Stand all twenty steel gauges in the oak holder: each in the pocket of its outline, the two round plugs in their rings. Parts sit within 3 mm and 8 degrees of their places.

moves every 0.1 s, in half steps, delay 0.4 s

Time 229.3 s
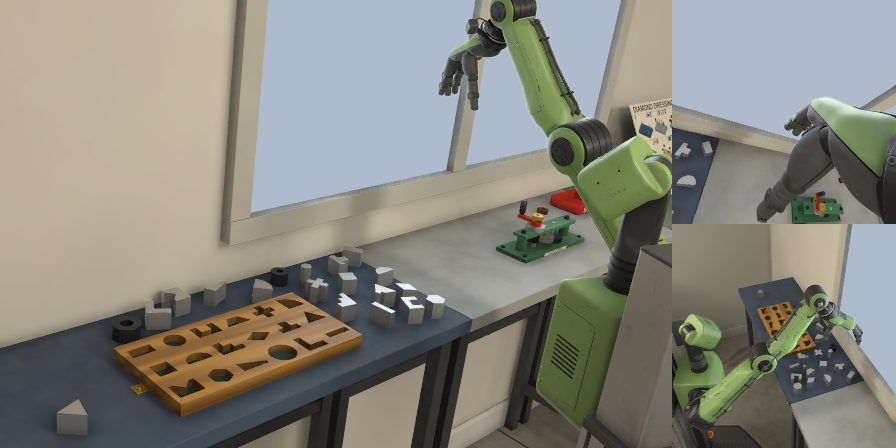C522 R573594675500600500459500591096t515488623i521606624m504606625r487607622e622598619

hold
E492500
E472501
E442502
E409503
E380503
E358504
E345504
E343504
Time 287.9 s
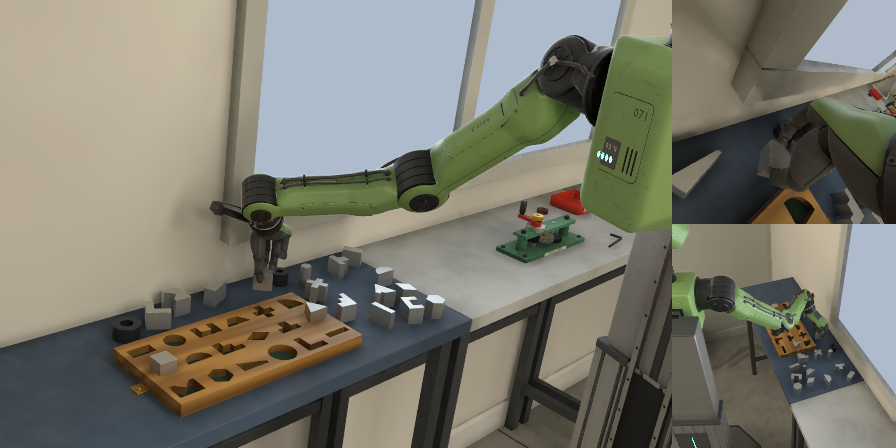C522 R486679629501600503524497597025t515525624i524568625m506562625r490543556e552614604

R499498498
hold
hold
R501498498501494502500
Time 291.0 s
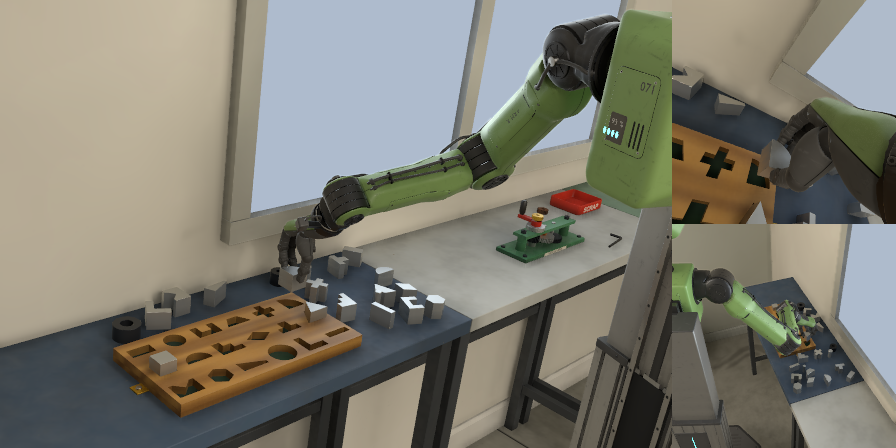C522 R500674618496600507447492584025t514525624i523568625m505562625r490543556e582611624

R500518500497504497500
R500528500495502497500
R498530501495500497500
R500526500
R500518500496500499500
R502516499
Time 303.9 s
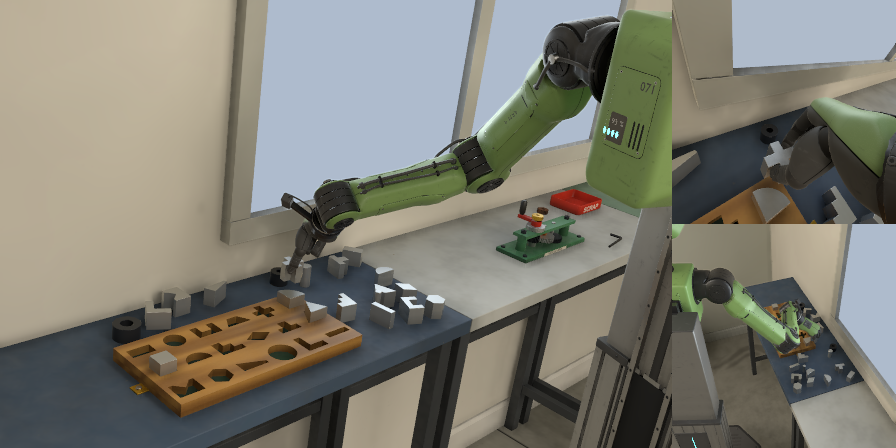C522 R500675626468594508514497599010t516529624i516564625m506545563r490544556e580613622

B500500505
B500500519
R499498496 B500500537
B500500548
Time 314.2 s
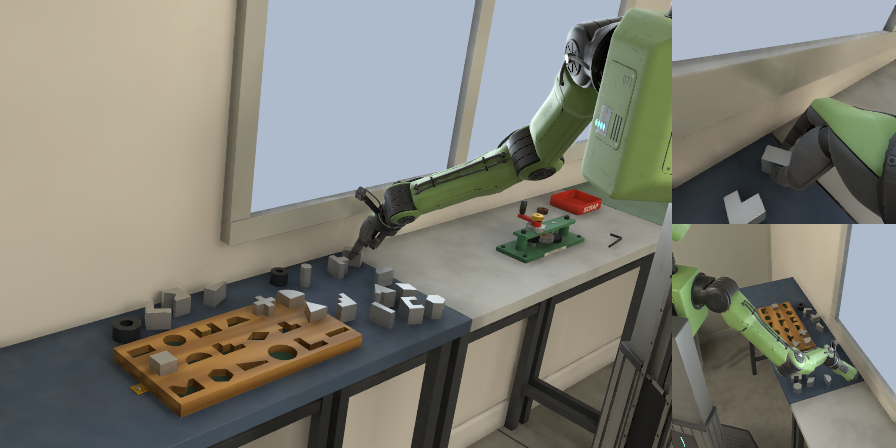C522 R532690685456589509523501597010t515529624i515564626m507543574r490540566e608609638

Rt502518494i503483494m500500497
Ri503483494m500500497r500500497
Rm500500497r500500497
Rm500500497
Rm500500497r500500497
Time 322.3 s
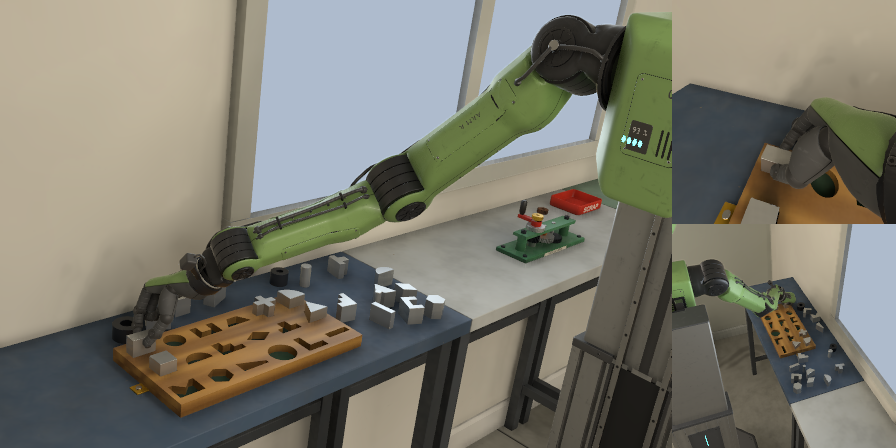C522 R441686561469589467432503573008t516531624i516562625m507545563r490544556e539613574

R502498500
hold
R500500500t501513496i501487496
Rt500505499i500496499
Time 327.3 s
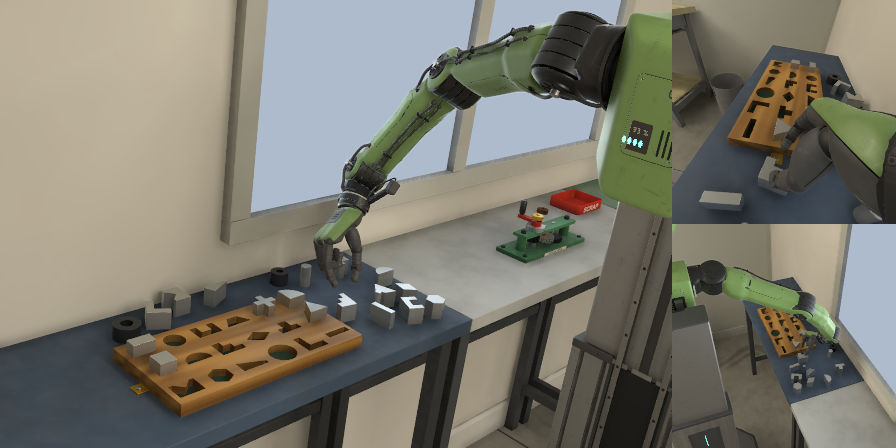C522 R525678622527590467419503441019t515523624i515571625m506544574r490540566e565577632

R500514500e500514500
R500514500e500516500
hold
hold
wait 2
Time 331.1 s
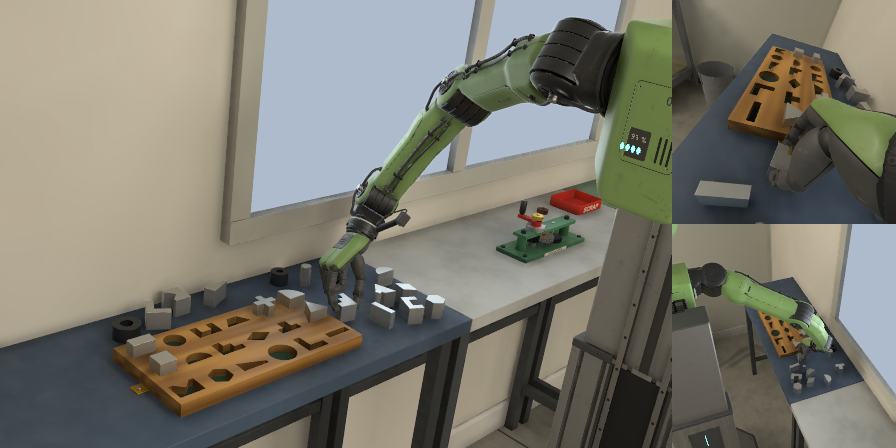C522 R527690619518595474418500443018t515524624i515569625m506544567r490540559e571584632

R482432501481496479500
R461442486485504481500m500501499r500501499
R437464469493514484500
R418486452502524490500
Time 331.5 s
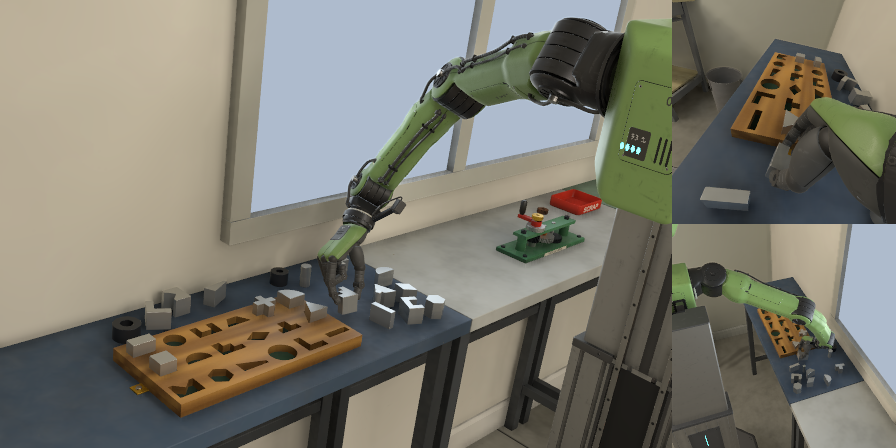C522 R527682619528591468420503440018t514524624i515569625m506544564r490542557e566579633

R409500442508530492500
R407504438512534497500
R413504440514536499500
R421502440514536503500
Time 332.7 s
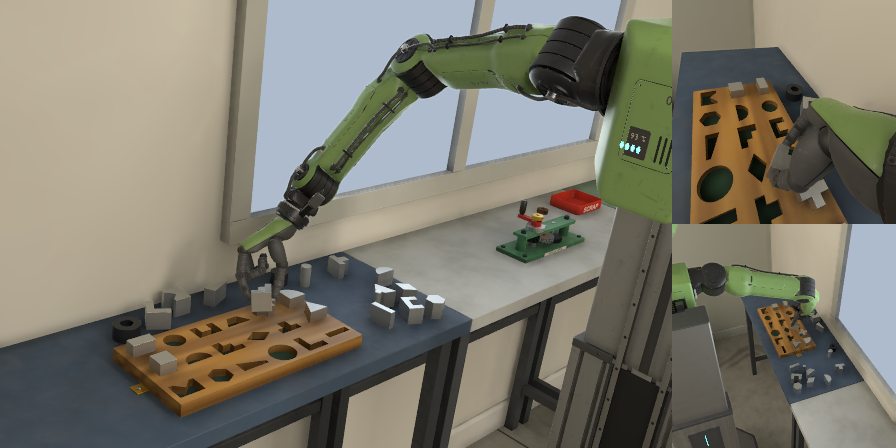C522 R485675590510592461401510498018t514524624i515569625m506545563r490542556e547572625

R489496467503536512500
R489496467504538510500
R490498465504538508500
R490498463504538504500
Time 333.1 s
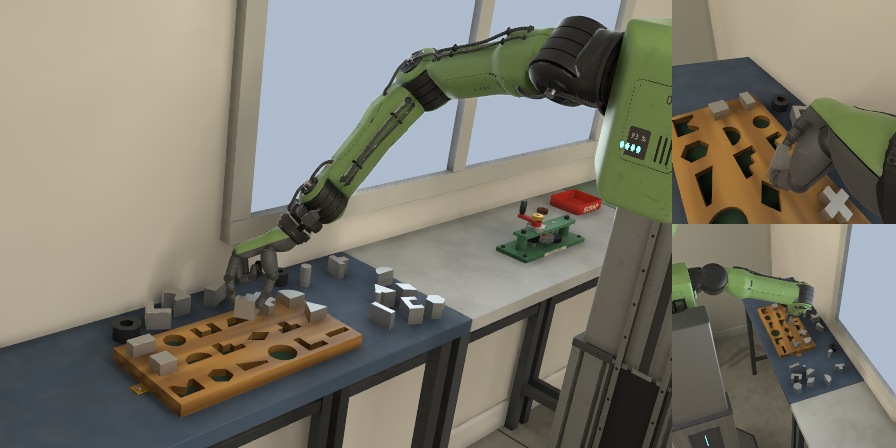C522 R481675583493593464403501523018t514524624i515569625m506545563r490542556e550578626

R488496465504538502500
R485496467504536498500
R487498471504530496500
R491498480502522496500
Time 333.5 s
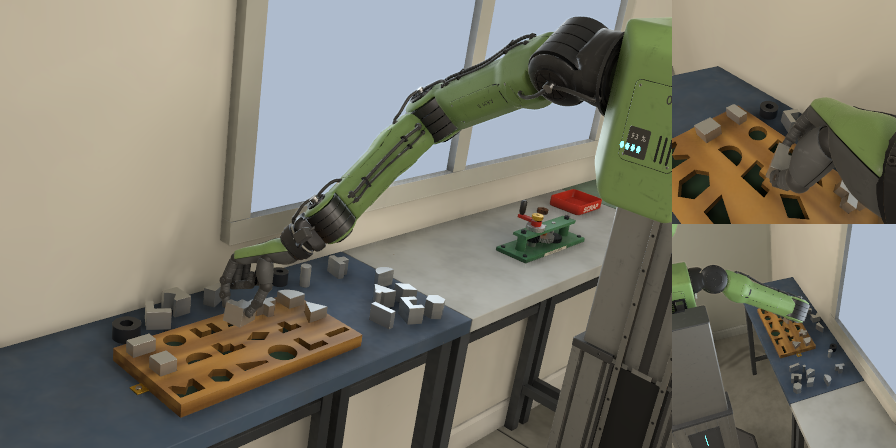C522 R478675576477593471413494548018t514524624i515569625m506545563r490542556e557591622

R497498488500514496500
R500498494
hold
hold
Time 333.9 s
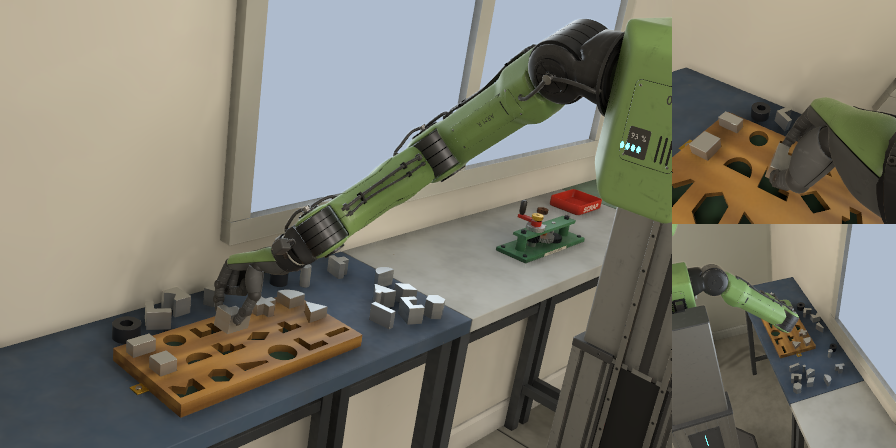C522 R474674570473594480428494569018t514524624i515569625m506545563r490542556e558608610

R500504500504500496500
R498514498508500492500
R498526496504500492500
R500534500500500494500
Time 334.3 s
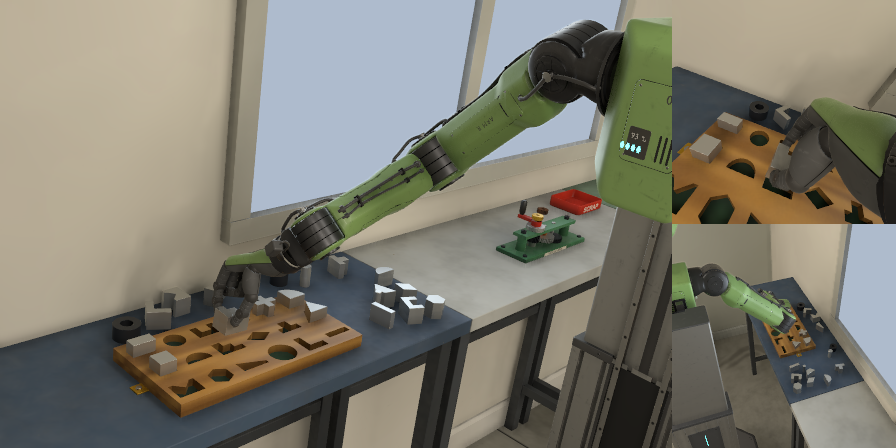C522 R474674569473594480430495571018t514524624i515569625m506545563r490542556e558609608

R502530502498500496500
R502522500498500498500
R500518498
R500516500498502498500
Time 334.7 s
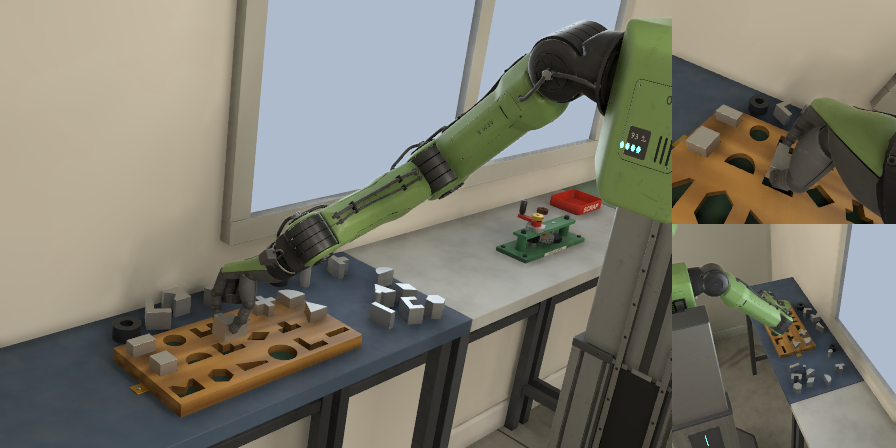C522 R474680569478596483429496571018t514524624i515569625m506545563r490542556e558613604

hold
hold
hold
hold
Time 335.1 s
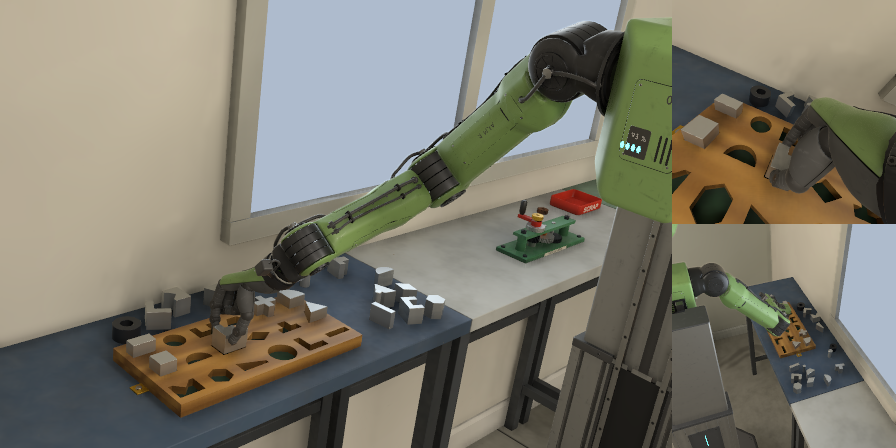C522 R474684569480596482430498571018t514524624i515569625m506545563r490542556e559615602

R502504498
R502510498
R500512498498500500500
R500508500
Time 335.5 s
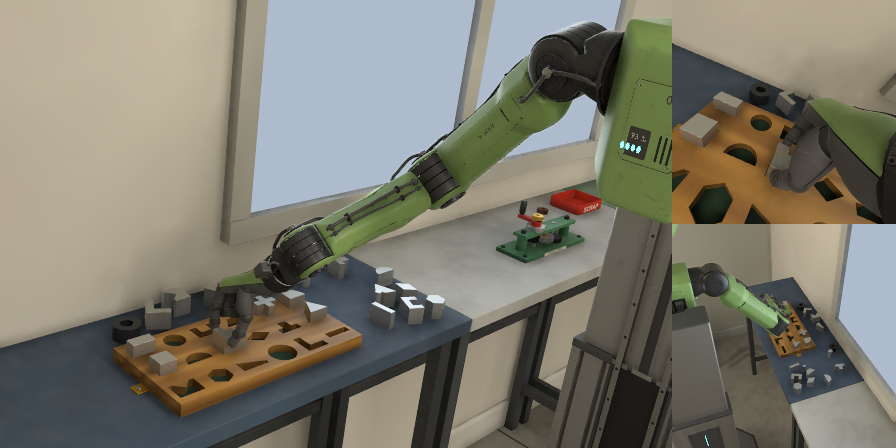C522 R474685569480596482430499571018t514524624i515569625m506545563r490542556e559615601

R500504500500500500500
hold
R502498498
hold
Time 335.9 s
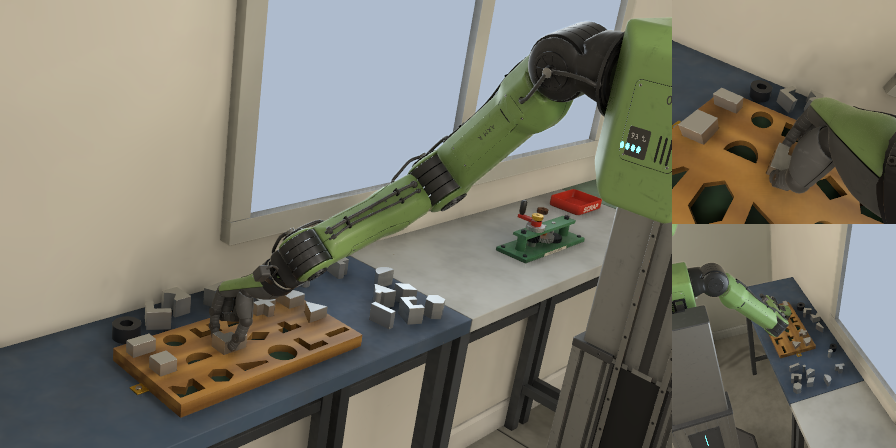C522 R474687569480596481430500571018t514524624i515569625m506545563r490542556e559616600

R502500498t502514497i502487497
Rt501505499i501495499
Rt500499500i500501500
Rt500498500i500502500
Rt500497500i500503500
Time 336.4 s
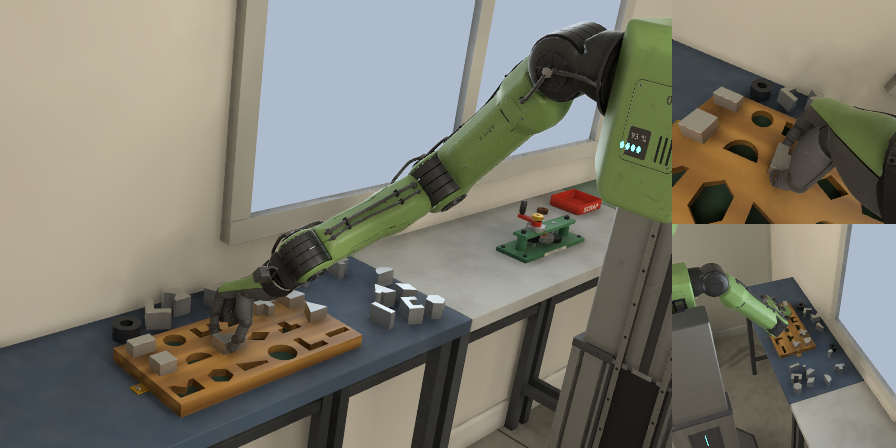C522 R474687569480596481430500571018t515524624i515570625m506545563r490542556e559616600

Rt500496500i500504500
Rt500495500i500505500m500499505r500499504
Rm500500506r500499505
Rm500500506r500499505
Rm500500506r500499506
Rm500499505r500499505
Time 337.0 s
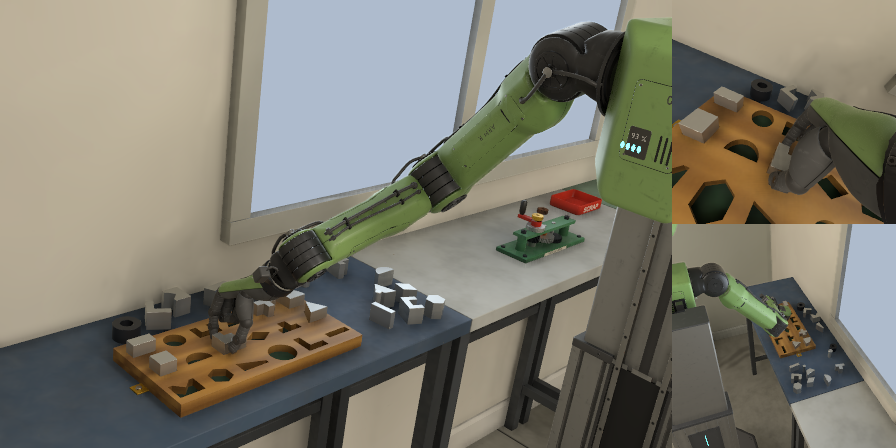C522 R474687569480596481430500571024t515520624i515573625m506545563r490542556e559616600

Rm500499504
R500500500
Rr500500501
R500498500
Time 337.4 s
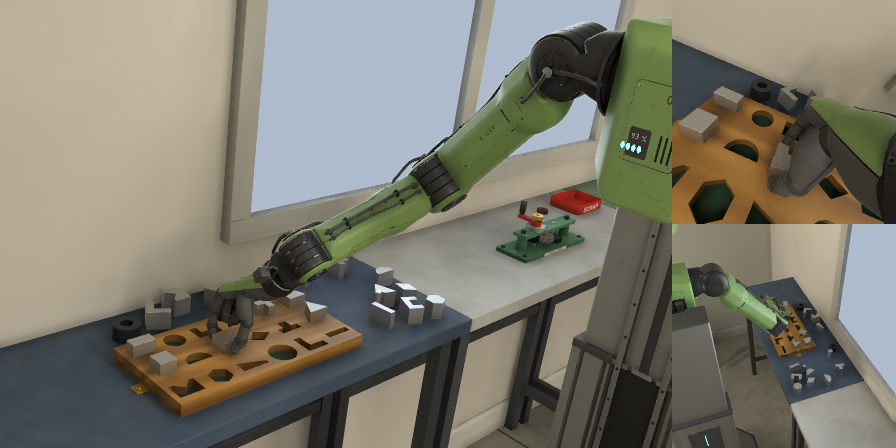C522 R474687569480596481430500571029t514517624i515577625m506544571r490541563e559616600

R500484500502500502500
R500470502504500504500
R495462512510498502500
R491464526518496499500
R484478541526496493500
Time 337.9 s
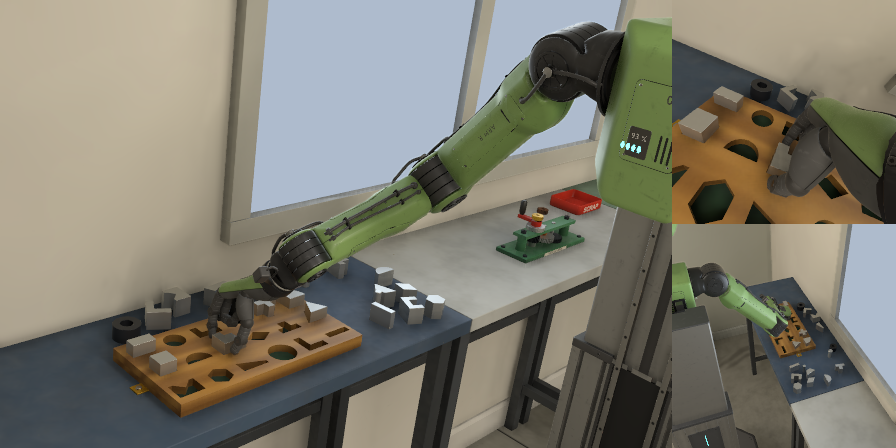C522 R474687569480596481430500571029t514517624i515577625m506543574r490540566e559616601

R480494553529494489500
R477500559531494485500
R477500563531494483500
R479500565531492483500
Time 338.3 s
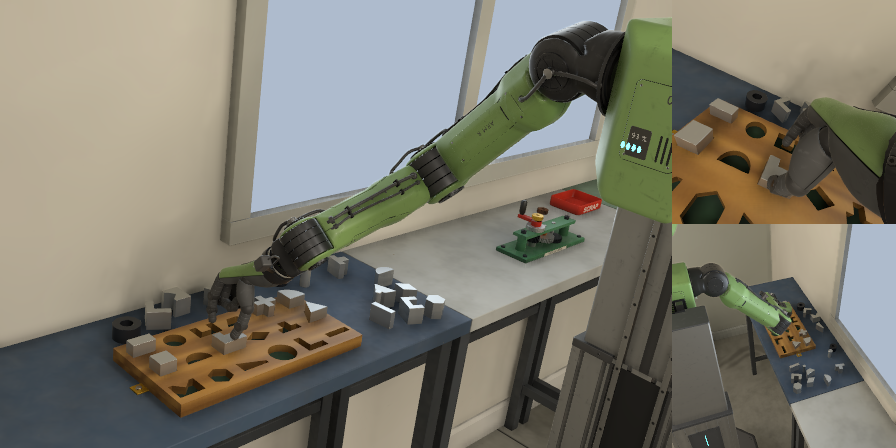C522 R473680572479597488429494570029t514517624i515577625m506543574r490540566e557613604

R479498569529492483500
R481498571529492481500
R485498575527492479500
R488500580527492477500
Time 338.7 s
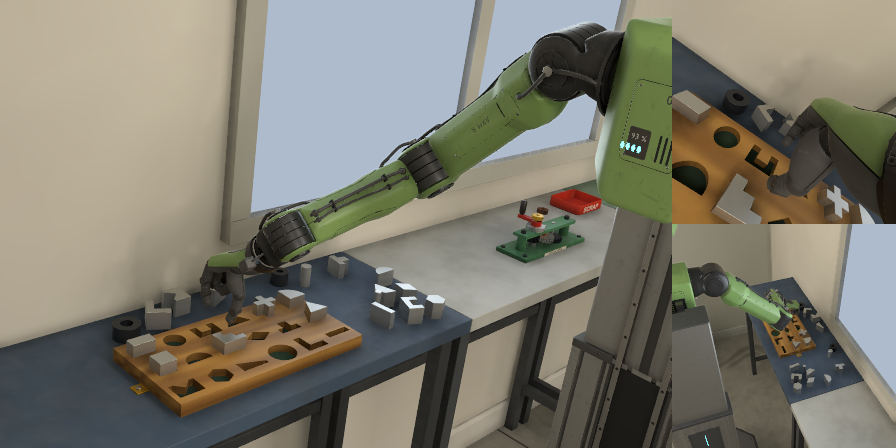C522 R468680587491599511424486564029t514517624i515577625m506543574r490540566e552611602

R490502582525492477500
R494502580523492479500
R499502574519492481500
R501500558515494485500
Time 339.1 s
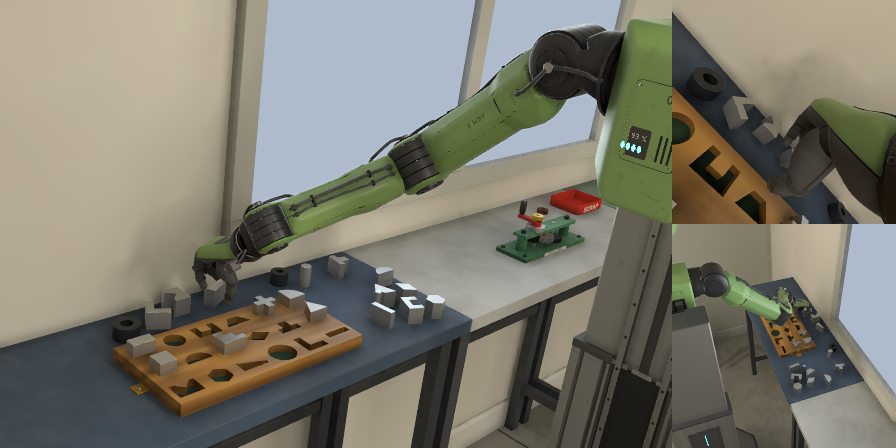C522 R465680603504595531418486556029t514517624i515577625m506543574r490540566e547609600

R502500540511496488500
R503498520
R502498506
hold
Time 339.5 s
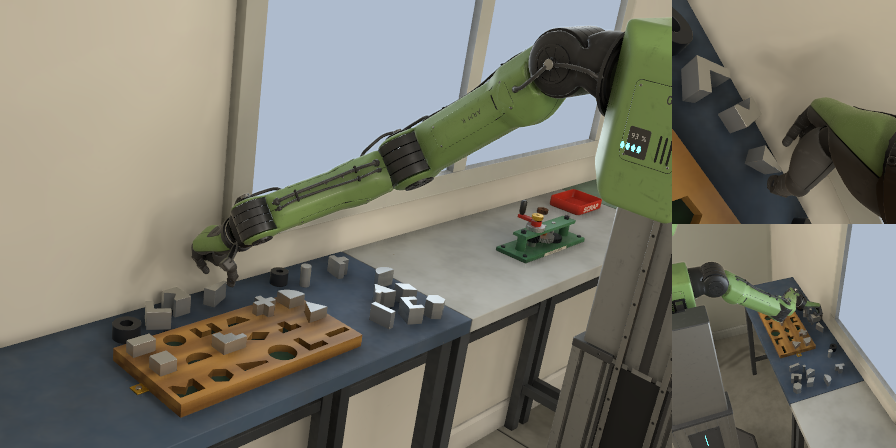C522 R464681620517588545413491549029t514517624i515577625m506543574r490540566e543607598

hold
hold
R494510492496500498500t500504500i500496500
R489522485492500496500t500505500i500495500
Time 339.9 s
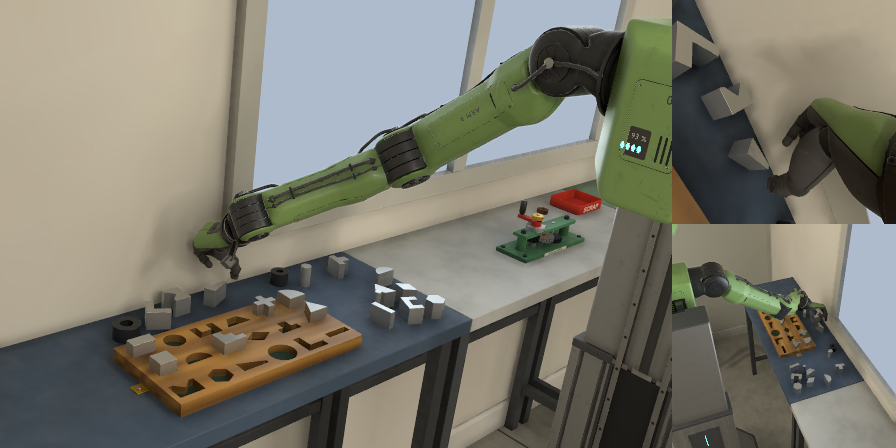C522 R465680624519586548412493548029t514517624i515577625m506543574r490540566e543606598

R489534485490500498500i500495500
R492538492490500498500t500504500i500495500
R496532498492500500500t500504500i500495500
R500522500494500500500
R500512500t500504500i500497500
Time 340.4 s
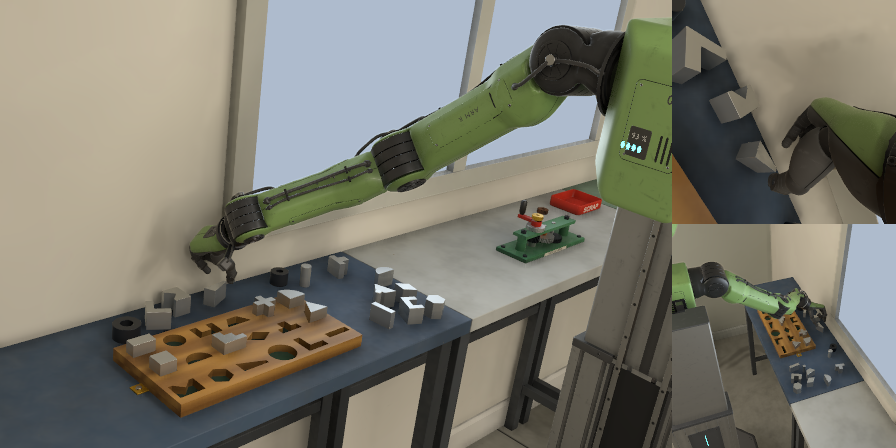C522 R463683622521587545412496548023t515520624i515574625m506543574r490540566e541607594

Rt501504499i501495499
Rt500502500i500499500
Rt501504499i501494499r500500499
Rt500501501i499498501r500499500
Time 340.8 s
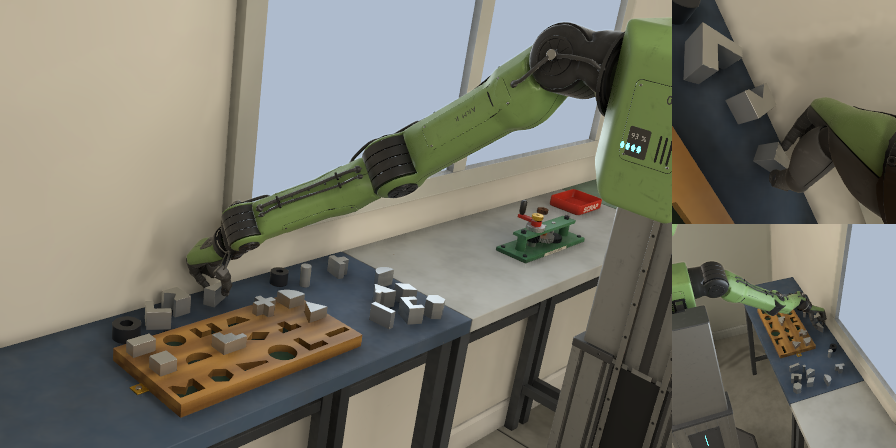C522 R463690621522589539412500548016t515524624i515569625m506543574r490540566e537608587

Rt500503500i500497500r500499500
Rt500502501i500497501r500500501
Rt500504500i501494500
Rt500504500i500495500
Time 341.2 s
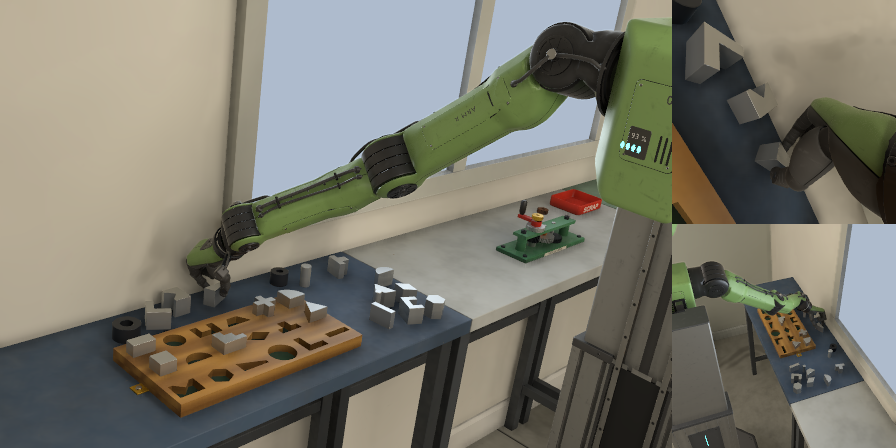C522 R463690621522589539412500548010t515528624i516564625m506543574r490540566e537608587

Rt500505500i501493500
Rt500505499i500493498r500500499
Rt501512496i502487495m500500497r500500497
Rt502520493i503482492
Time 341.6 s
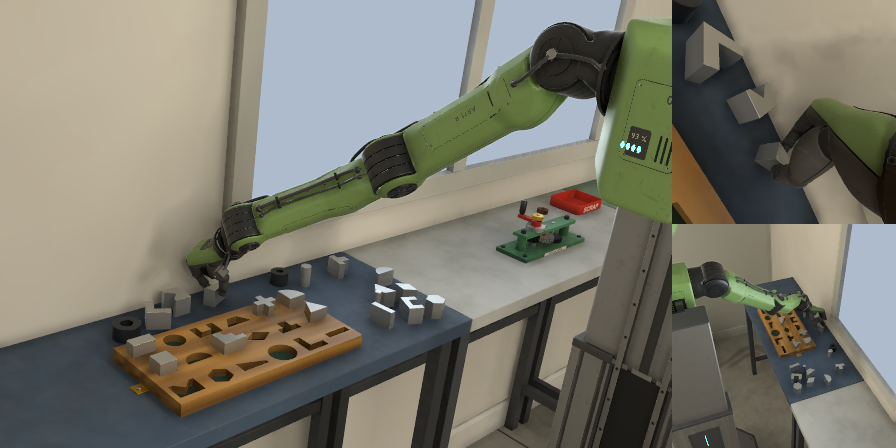C522 R463690621522589539412500548006t515531625i516560626m506543574r490540567e537608587

Rm500500497r500500497
Rt502520493i504482493m500500497r500500497
Ri503482493m500500497r500500497
Rm500500497r500500497
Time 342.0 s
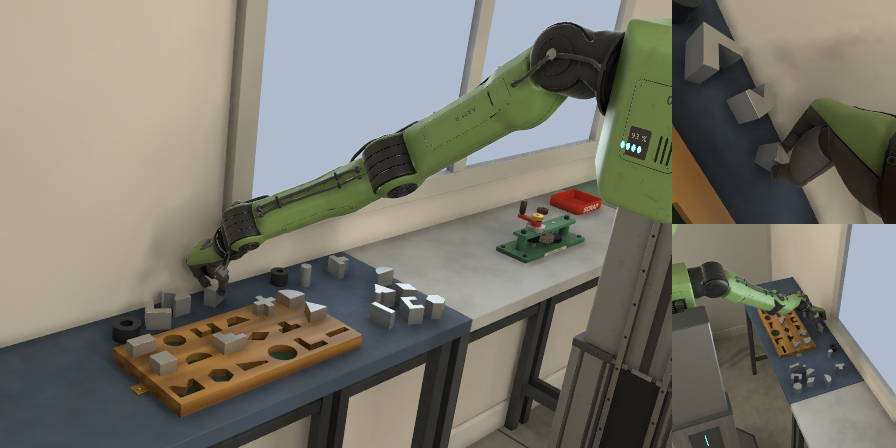C522 R463690621522589539412500548004t515531624i516558625m506544572r490540564e537608587

Rt502519494m500500497r500500497
hold
Rm500500497r500501497
R500498500
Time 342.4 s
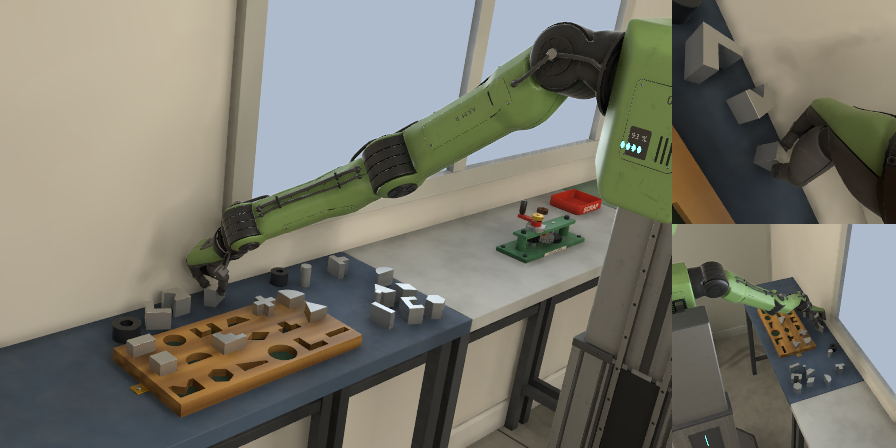C522 R463690621522589539412500548004t515532624i516558626m506544568r490540561e537608587

R500490498502500500500m500500497
R500478496506500500500m500501498r500501499
R500458496510500502500
R502440494514502505500
R511434482514508503500m500500499r500501499
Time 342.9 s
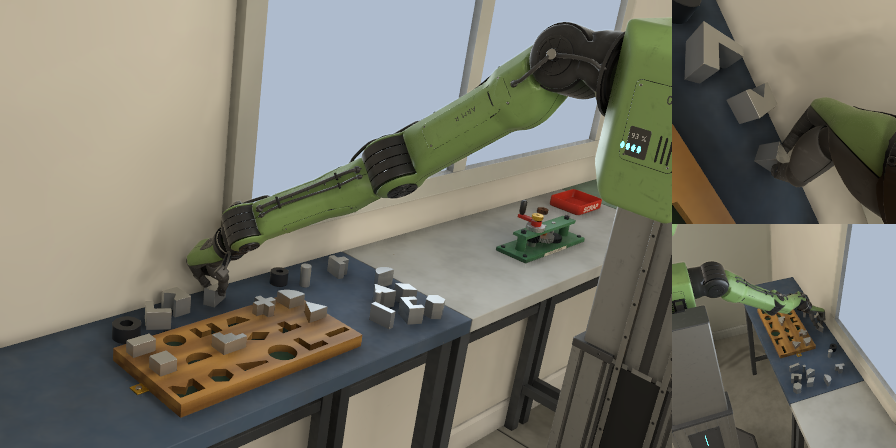C522 R463690621522589540412500548004t515532624i516558626m507544565r490541557e538608588

R521438469512516503500
R536464450504524502500
R547486436498532500500
R555500428494536500500
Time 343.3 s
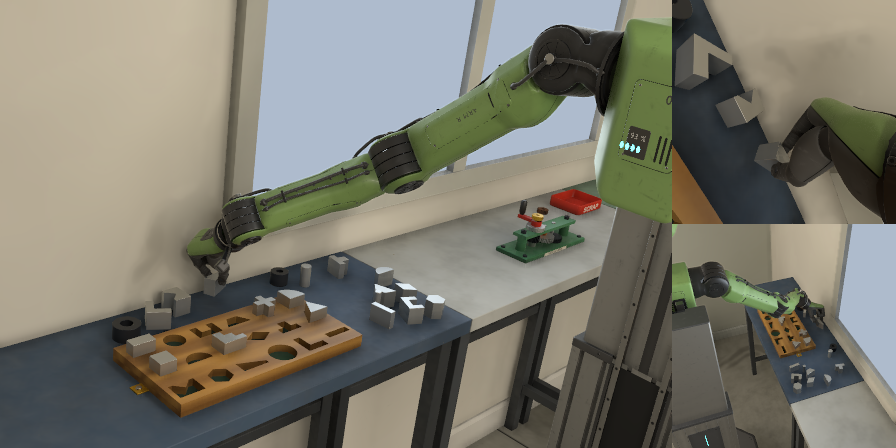C522 R463680621520586546413495549004t515532624i516558626m507545563r490542556e542606596

R558502425494536502500
R560504425494536500500
R560504425494536500500
R555502426496534500500
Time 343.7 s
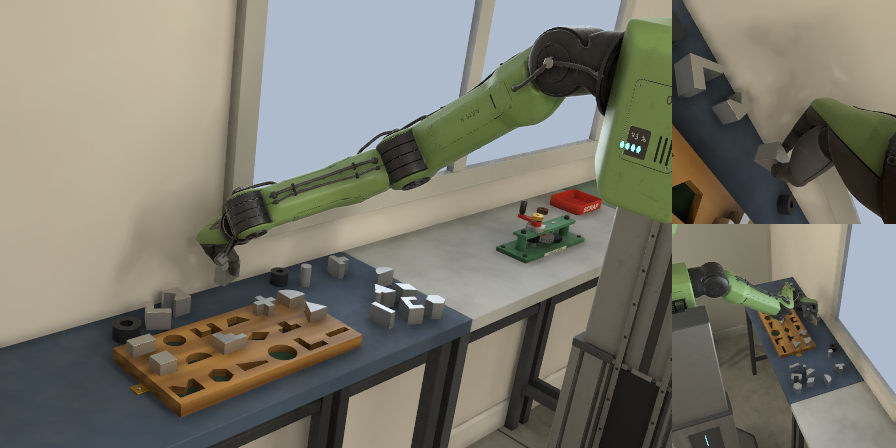C522 R471674609528586543424493564004t515532624i516558626m507545563r490543555e544609595

R551502432496532500500
R539502446498526500500
R526500463498516500500
R515500481500508500500
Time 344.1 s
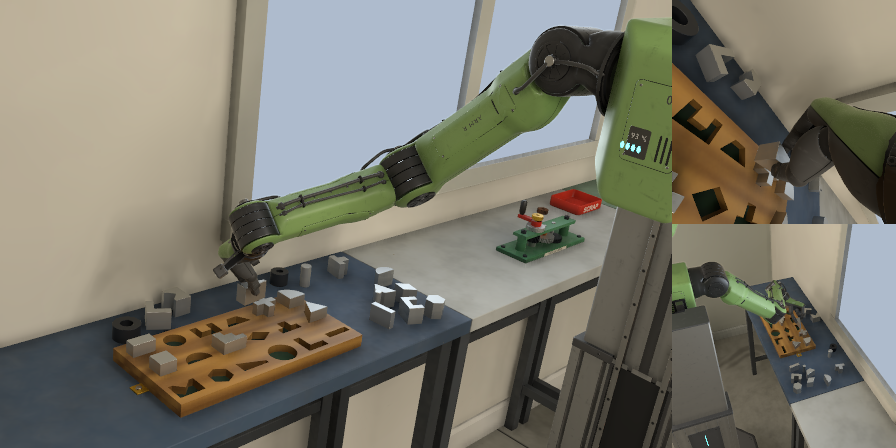C522 R484675593536588531443495582004t515532624i516558626m507545563r490543555e546614589

hold
hold
hold
hold
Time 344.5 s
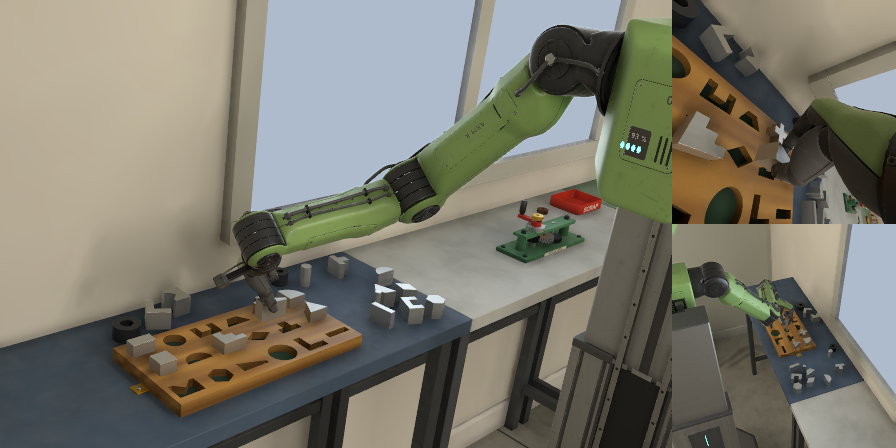C522 R491675584540589524456496590004t515532624i516558626m507545563r490543555e547617585

hold
R498498498500500500500
hold
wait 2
B500500505
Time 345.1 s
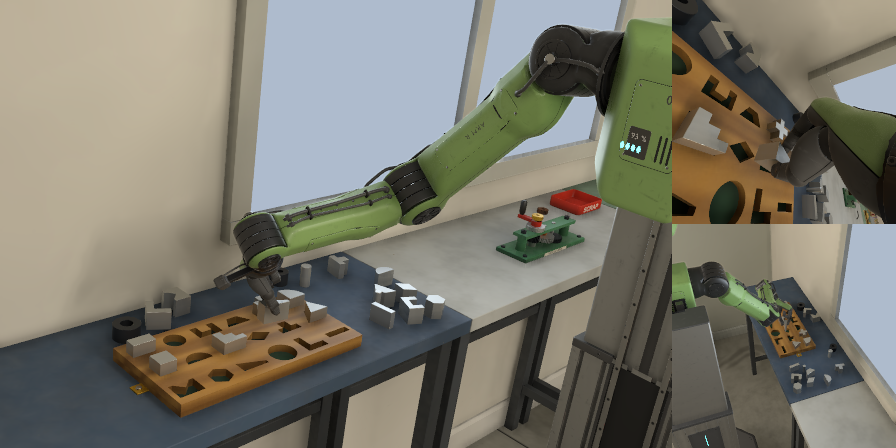C522 R492675583541588523457496590004t515532624i516558626m507545563r490543555e547617584

B500500519
R500498498 B500500538
B500500551
R501498494 B500500553
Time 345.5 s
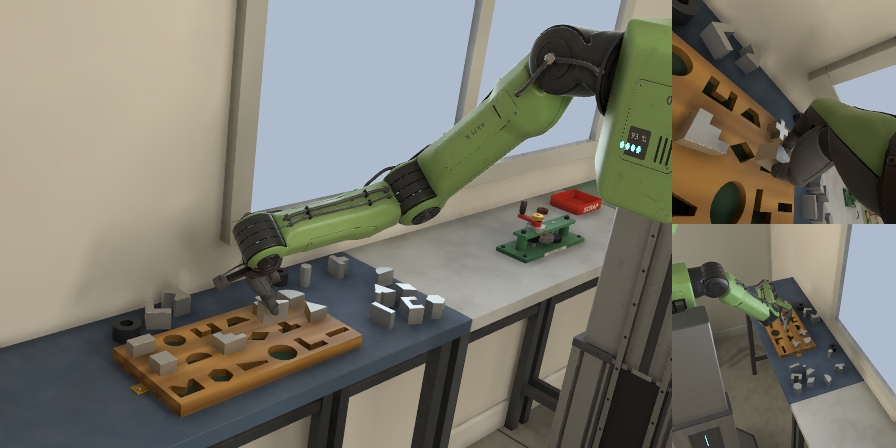C522 R492675582541589523457497590004t515532624i516558626m507545563r490543555e547617584

B500500544
B500500526
R501498504
hold
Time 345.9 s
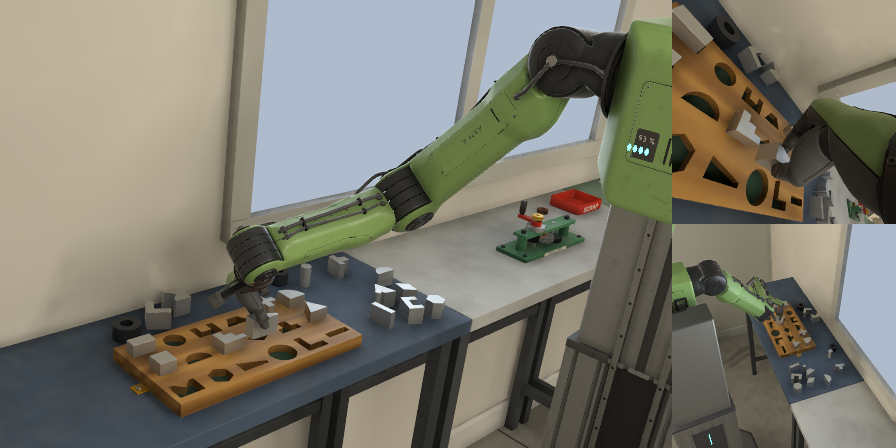C522 R487675563537589528445497584004t515532624i516558626m507545563r490543555e542617572

hold
hold
hold
R500498498
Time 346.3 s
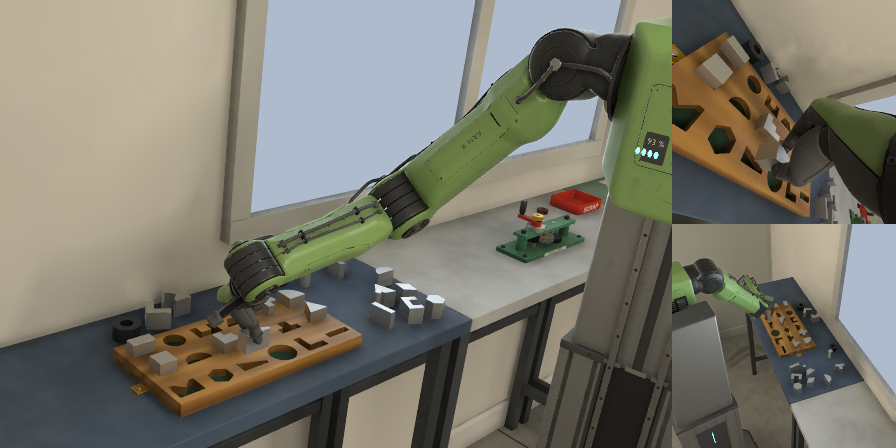C522 R486675556536588530441496581004t515532624i516558626m507545563r490543555e540617567

hold
hold
R501508504500502500500
R503518507500504500500
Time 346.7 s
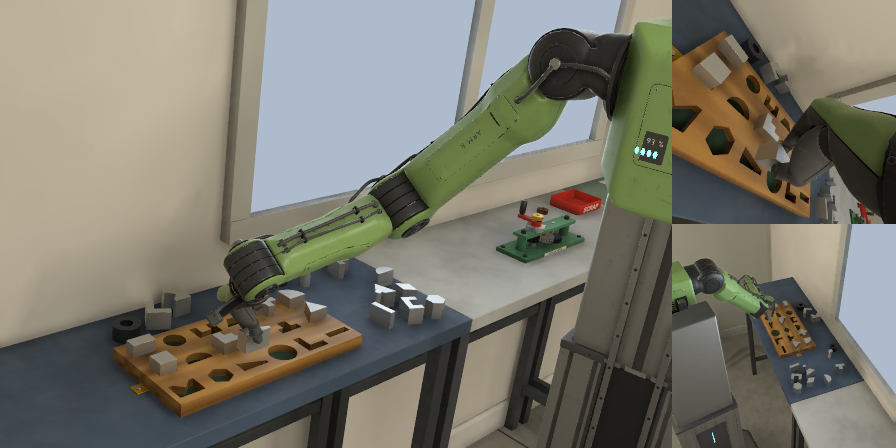C522 R486675556536589530442496581004t515532624i516558626m507545563r490543555e540617568

R503526507t501519493
R501526504498500500500
R500524502496500499500
R500518500
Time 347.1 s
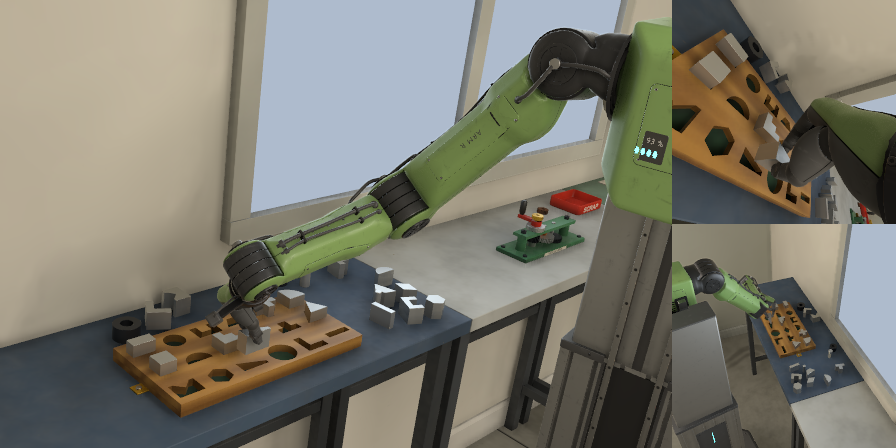C522 R486677557536588529443497582004t515532624i516558626m507545563r490543555e540617567

R500516500498500500500
R500514500
R500508500
hold
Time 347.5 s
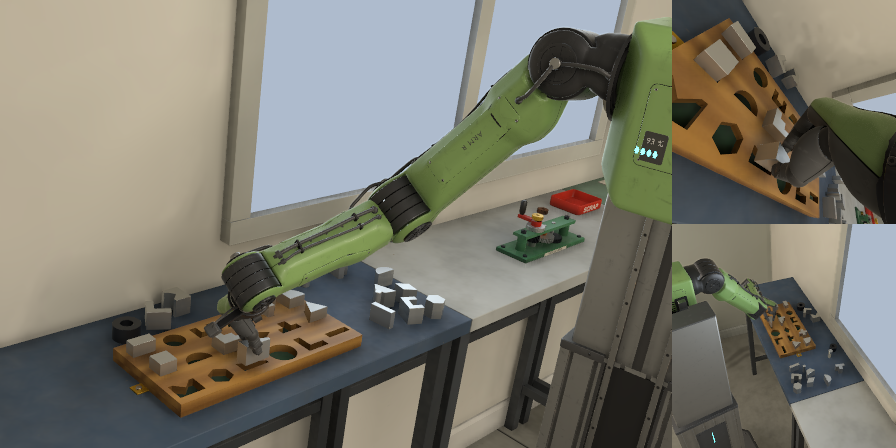C522 R486683558537589527443498582004t515532624i516558626m507545563r490543555e541618566

hold
hold
R502504498500500500500
R502510498498500500500
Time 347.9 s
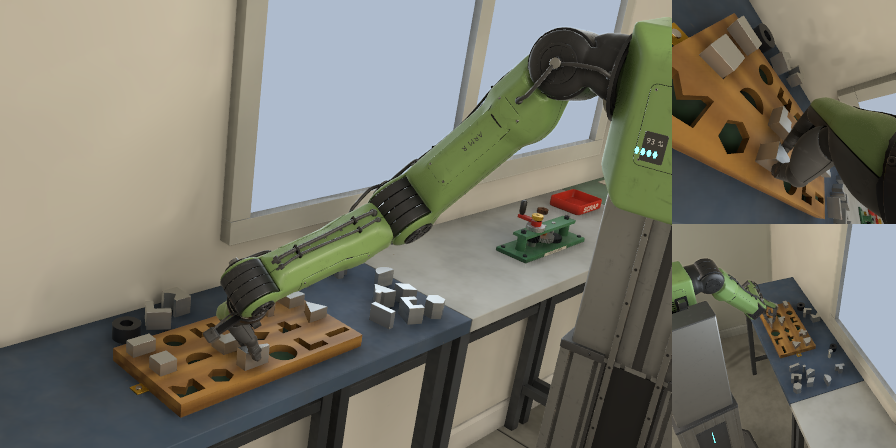C522 R486685558537589527443499582004t515532624i516558626m507545563r490543555e541618565

R500510498
R500508500
R500504500
hold
hold
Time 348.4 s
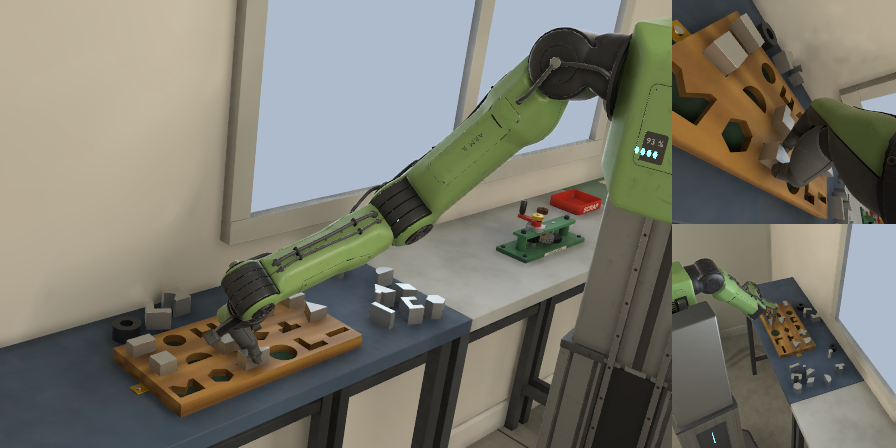C522 R487686558537589526443500582004t515532624i516558626m507545563r490543555e541619565

hold
hold
hold
hold
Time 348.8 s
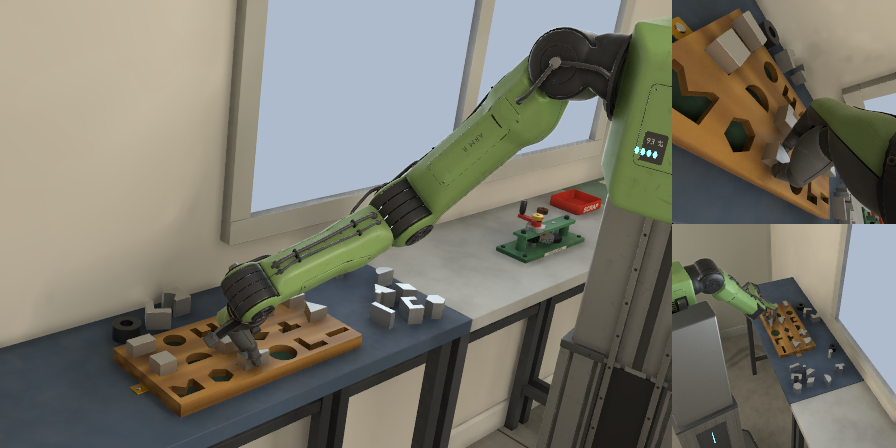C522 R486687558538589525443500582004t515532624i516558626m507545563r490543555e541619564

R500498500t500510498i502490497
Rt500499500i500499500
Rt500499500i500501500
Rt500498500i499503500
Rt500497499i499504499
Rt500494499i499508499m500500502r500499503
Rt500495500m500497504r500499505
Rt500498500m500499507r500499506
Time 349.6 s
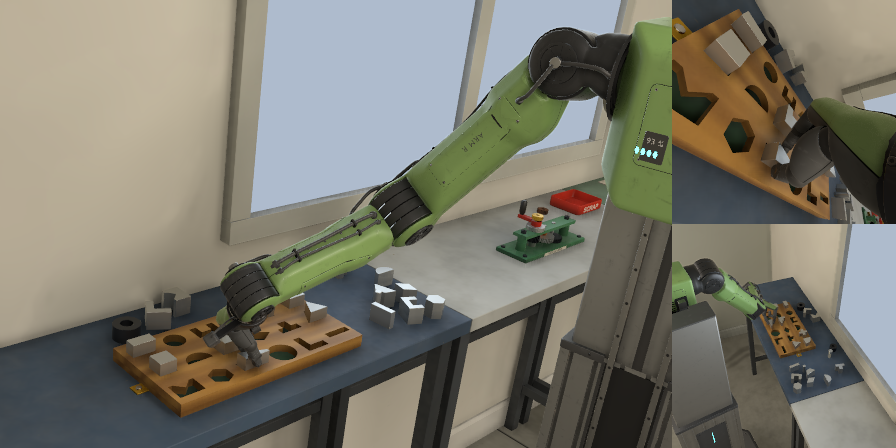C522 R486687558538589526443500582007t515530625i516559626m507545563r490543555e541619564

Rm500500504r500499506
Rt500501500m500500503r500499505
Rm499501504r500499504
hold
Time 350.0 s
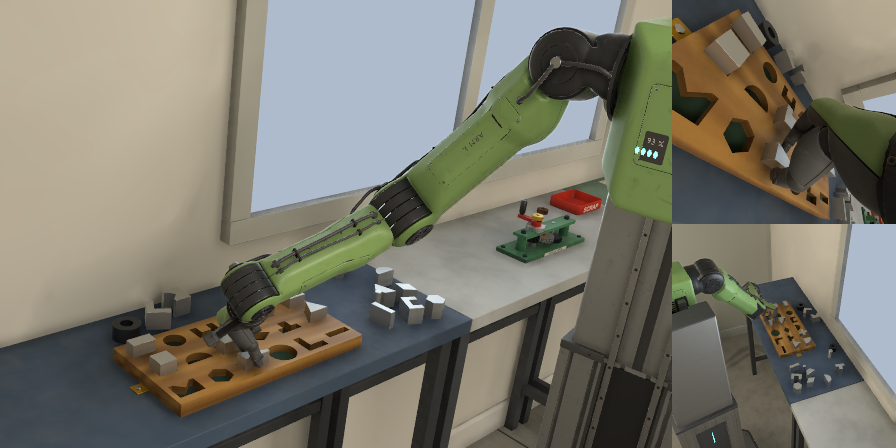C522 R486687558538589526443500582015t515525624i515567625m507543565r490542559e541619564

Rm500501505
Rm500500502
R500490500i500499500m500500502
R502474500504500501500
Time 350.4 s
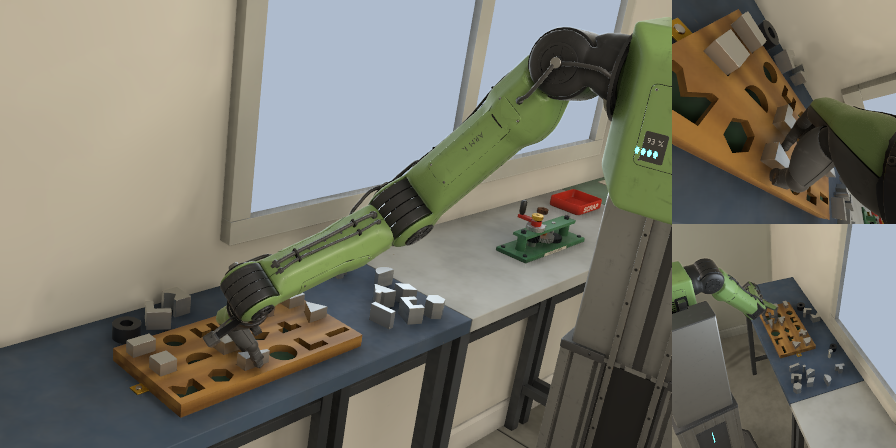C522 R486687558537589526443500582015t515525624i515569625m507543570r490541565e541619564

R505464505505496505500
R515464514506492512500
R527474527504488519500
R538488541500482525500
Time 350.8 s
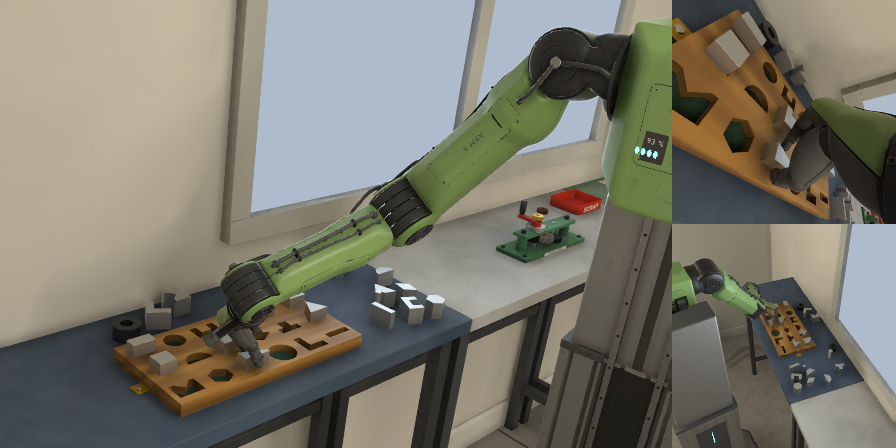C522 R486686558537589526443500582015t515525624i515569625m506543574r490540566e541618565

R548498550496480528500
R553500557491480529500
R558500562489482528500
R561498567486484524500
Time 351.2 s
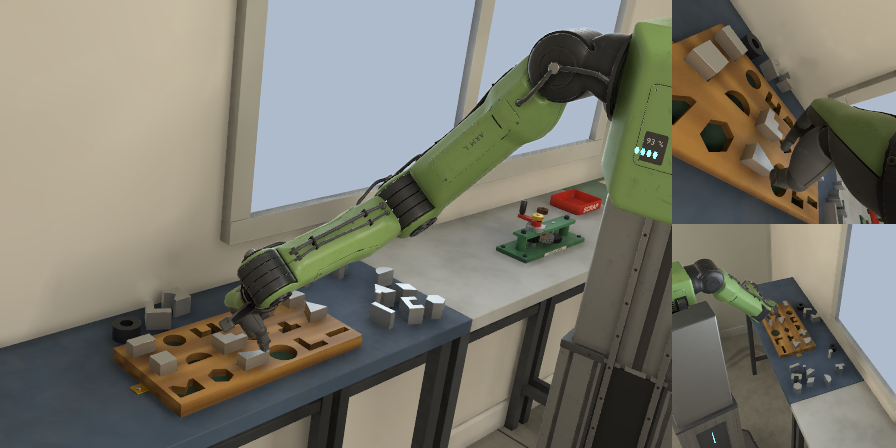C522 R490679562525592531438491578015t515525624i515569625m506543574r490540566e547617580

R562500572483486519500
R561502573480490514500
R559504573480494508500
R554504568481496502500
